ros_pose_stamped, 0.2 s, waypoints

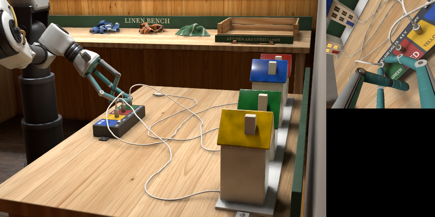R 363 -90 71, 78 4 -63, -63 -4 -78, 46, tips 0 53 154, 16 8 199, -15 9 199. Base. Camera 773 -1352 446, -22 93 -30, 97 22 -3
pose: {position: {x: 0.3633, y: -0.0898, z: 0.0708}, orientation: {x: -0.657, y: 0.618, z: -0.300, w: 0.310}}
gripper: {position: 0.0462}
thumb: {thumb_x: 0.0000, thumb_y: 0.0531, thumb_z: 0.1545}
index: {index_x: 0.0156, index_y: 0.0083, index_z: 0.1992}
middle: {middle_x: -0.0154, middle_y: 0.0088, middle_z: 0.1993}
base: {forward: 0.0000, left: 0.0000, turn_left: 0.000}

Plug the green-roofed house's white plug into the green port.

pose: {position: {x: 0.3660, y: -0.0887, z: 0.0790}, orientation: {x: -0.659, y: 0.621, z: -0.294, w: 0.306}}
gripper: {position: 0.0458}
thumb: {thumb_x: 0.0000, thumb_y: 0.0530, thumb_z: 0.1549}
index: {index_x: 0.0130, index_y: 0.0073, index_z: 0.1992}
middle: {middle_x: -0.0139, middle_y: 0.0079, middle_z: 0.1998}
base: {forward: 0.0000, left: 0.0003, turn_left: 0.000}
